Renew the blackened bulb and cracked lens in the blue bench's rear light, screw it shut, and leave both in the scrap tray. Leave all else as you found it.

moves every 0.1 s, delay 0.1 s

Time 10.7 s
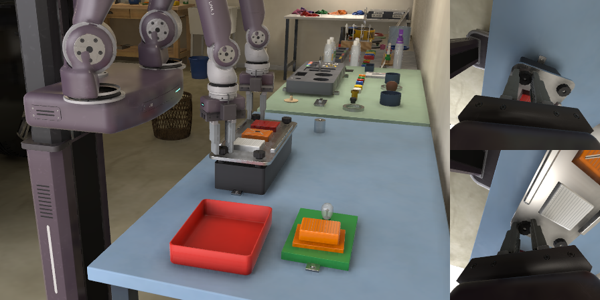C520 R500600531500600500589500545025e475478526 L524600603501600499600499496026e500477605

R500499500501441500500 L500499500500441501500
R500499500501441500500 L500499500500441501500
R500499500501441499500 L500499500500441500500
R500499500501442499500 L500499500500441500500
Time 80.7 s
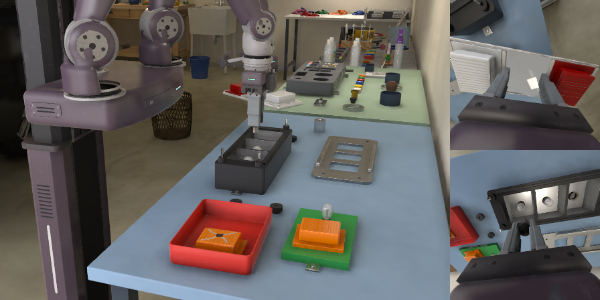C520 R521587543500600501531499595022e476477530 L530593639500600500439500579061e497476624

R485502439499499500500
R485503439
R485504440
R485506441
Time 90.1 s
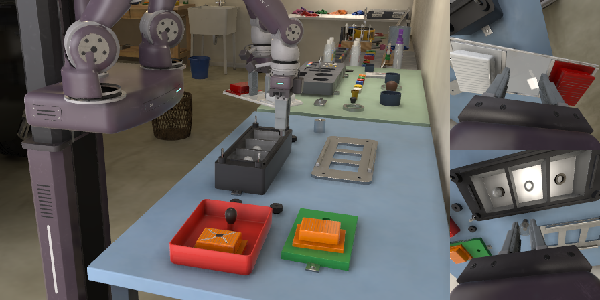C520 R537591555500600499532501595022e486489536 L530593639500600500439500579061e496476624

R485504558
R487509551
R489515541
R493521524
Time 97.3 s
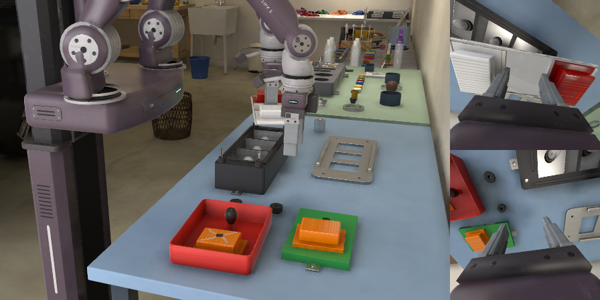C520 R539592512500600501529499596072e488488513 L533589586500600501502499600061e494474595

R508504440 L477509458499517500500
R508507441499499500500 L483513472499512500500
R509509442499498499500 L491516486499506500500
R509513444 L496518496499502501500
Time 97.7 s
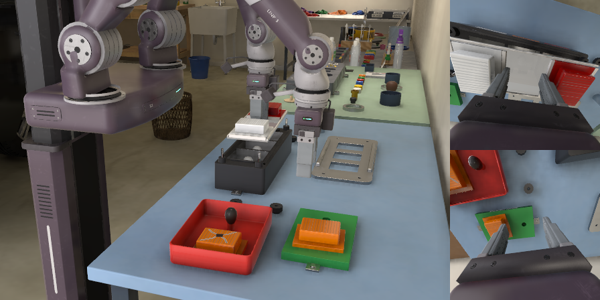C520 R542594486500600501528499596072e491493499 L524592565501600501529499596061e492476584

R508517448499499500500 L498517500
R505521461 L499512501
R503522476 L499507500
R501516490499500499500
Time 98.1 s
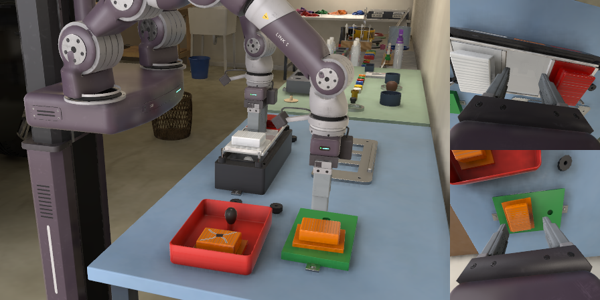C520 R546600463499600501526499597072e494505487 L522600563500600500533500594061e496481581

R500509498
hold
R499501501
L499499501
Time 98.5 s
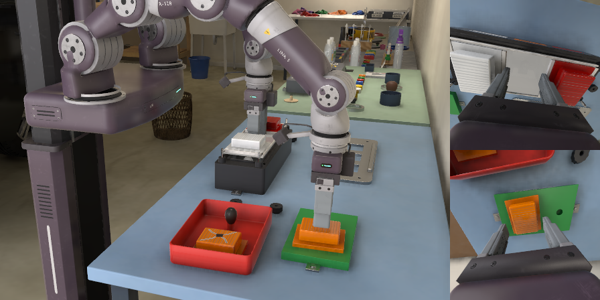C520 R546606459500600500526500597072e495509485 L522602563500600500533500595061e496482580

hold
hold
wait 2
R500498502
hold
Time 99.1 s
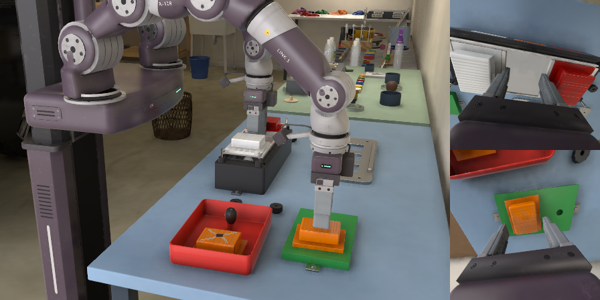C520 R546607459500600500526500597072e495509485 L522602563500600500533500595061e496482580

R499499501
hold
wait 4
R497505500500501500500 L499501501
R496511500 L499503501
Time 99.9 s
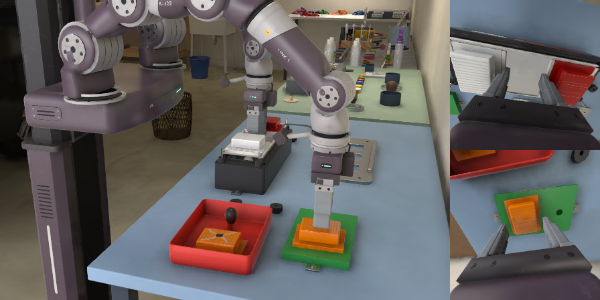C520 R546607459500600500525500597072e495509485 L522602563500600500533500595061e496482580

R497516500500501500500 L500503501
R498516500 L500503500
R499512500 L499503500
R499507501 L499503501
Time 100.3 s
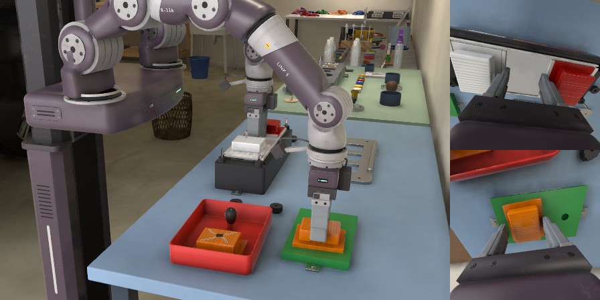C520 R545613459500600500527500596072e496513484 L522603563500600500533500595061e497483580

L499502501
R499500501500500500480 L499501501
hold
hold
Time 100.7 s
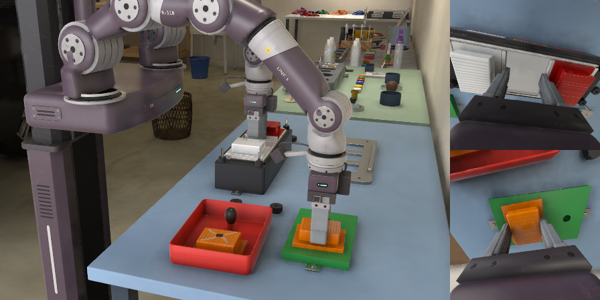C520 R545615459500600500527500596055e496514484 L522605563500600500533500595061e498484579

hold
hold
R499499501500500499496
hold
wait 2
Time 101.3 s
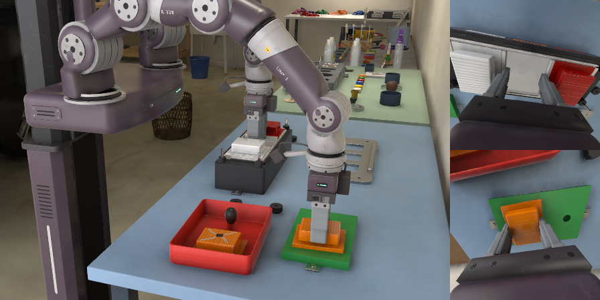C520 R545615459500600500527500596055e496514484 L522605563500600500533500595061e498484579

hold
hold
L499500501500500500490
L499500501500500500490
hold
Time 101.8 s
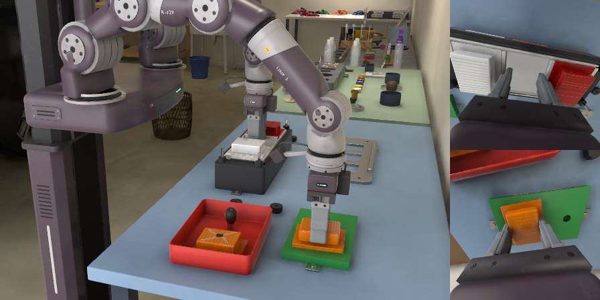C520 R545615459500600500527500596055e496514484 L522605563500600500533500595051e498484579

hold
R499495501 L499495500
R499486501 L499487501
R498473507 L499479501
R495461518 L500472501500501500500
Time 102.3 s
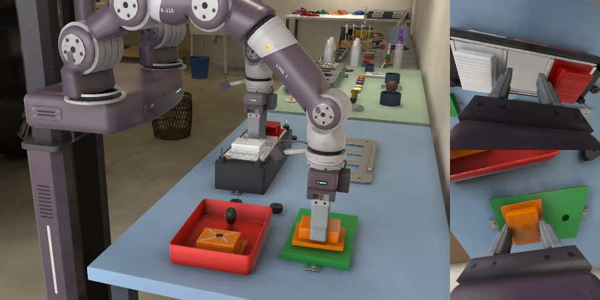C520 R545613459500600500527499596055e496512484 L522603563500600500533500595051e497482580

R492458532500501501500 L506472505500506500476
R489463546500501501500 L517477511500515500500
R487472555500501501500 L531485516500525500500
R487479560 L544493522500535500500
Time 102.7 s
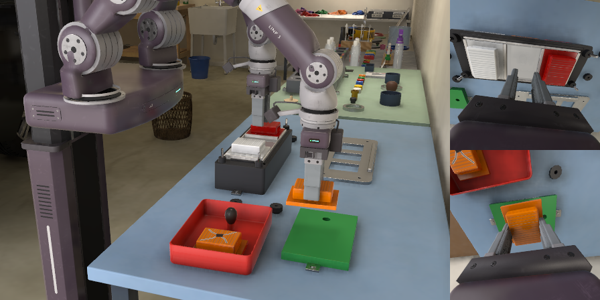C520 R542597471501600500528500596055e491497493 L526591565500600500543500590027e493476585

R486485562501501501500 L551500525500541500500
R485488562 L554504527500543500500
R484491562501501501500 L553509527500544499500
R484493562 L552516526500544499500
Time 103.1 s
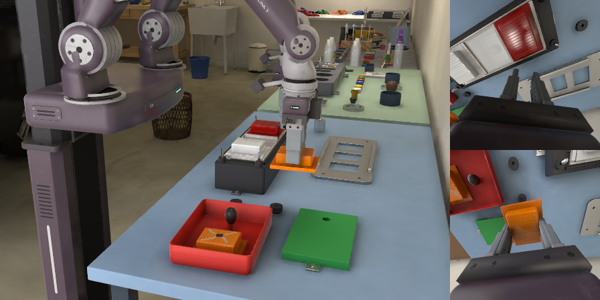C520 R537590498501600499529500596055e485486507 L547591575499600500585501552027e504481591

R484495562501501500500 L546524523500543499500
R485496563501502500500 L538533519500541498500
R484498563 L527536514500534498500
R485499562501501501500 L514533507500523498500
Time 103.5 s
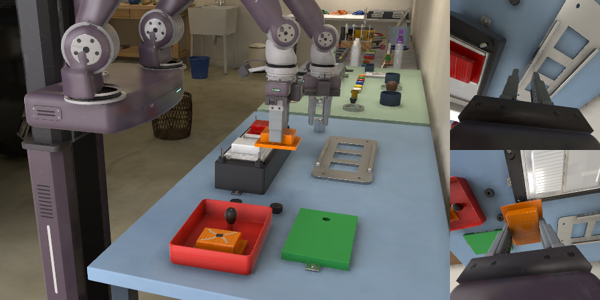C520 R531588525501600499531500595055e481482521 L567601585499600500599501490027e519495595

R485501561 L504525502500512498500
R485505561501501500500 L500515500500505499500
R486511553 L499507499
R490517539
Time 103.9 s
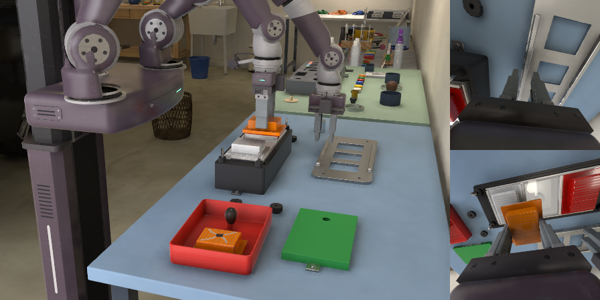C520 R526589552500600499532501595055e479482535 L571612587499600500595500468027e524504595

R494517524
R497512510
R498507502
R499502500500500500500
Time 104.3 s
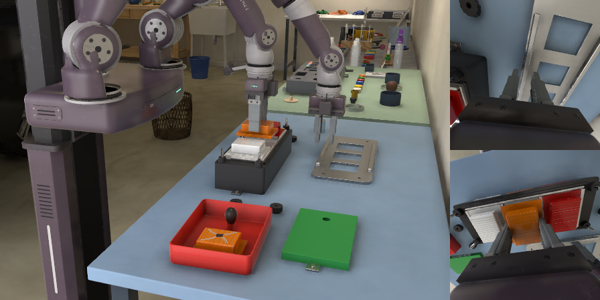C520 R523596563500600500532500595055e480487542 L572613587500600500595500468027e525504595

hold
hold
hold
hold
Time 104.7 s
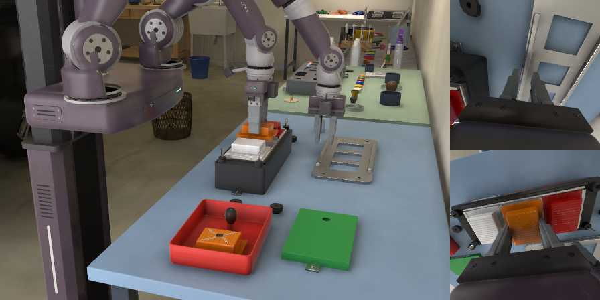C520 R523596564500600500532500595055e481488542 L572613587500600500595500468027e525504595

hold
R498500498 L498498498
R498500497
hold
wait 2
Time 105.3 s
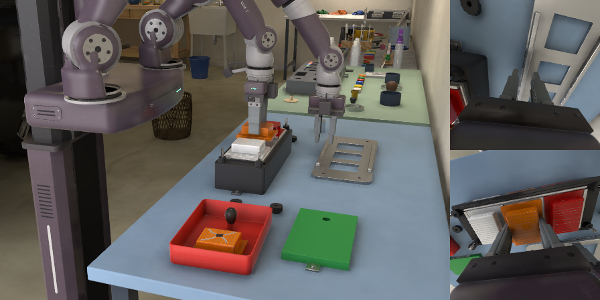C520 R523597563500600500532500595055e481488542 L571612586500600500595500468027e524504595

R499499500
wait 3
R499501499 L500505499
R499504499 L500510499
R500506499 L499514499
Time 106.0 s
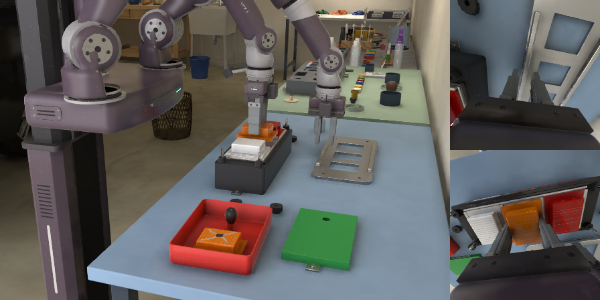C520 R523597563500600500532500595055e481488542 L572614586500600500595500468027e525505595

R499505499 L499514499
R499504499 L499511499
R499504499 L499506499
R499503500
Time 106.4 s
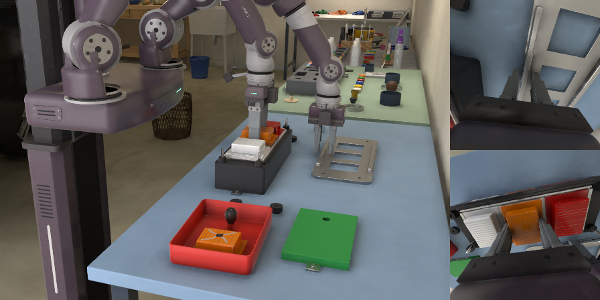C520 R524600563500600500532500595055e482489543 L572620586499600500595500468027e527510595

R499503500 L499499500501500499472
R499503499
R499502499 L499498499500500500500
hold
